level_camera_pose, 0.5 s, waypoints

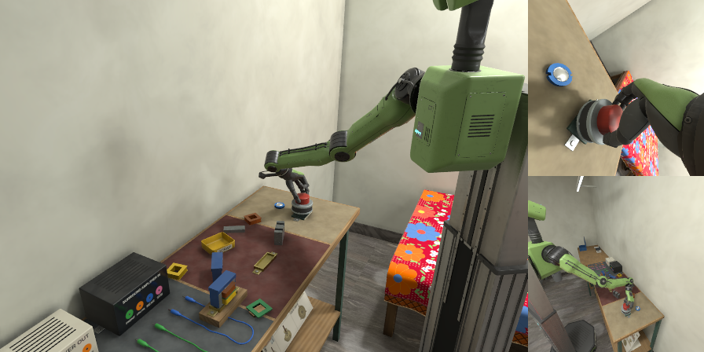R 150 730 1467, 43 87 -25, 46 3 89, 56, tips 15 10 125, 24 82 125, 6 80 126, -9 40 66. Camera 816, 0 40 92, 100 1 0
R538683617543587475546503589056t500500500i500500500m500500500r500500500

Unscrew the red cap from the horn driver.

R538682616544588485528502596037t502536492i499481498m500484496r500500495
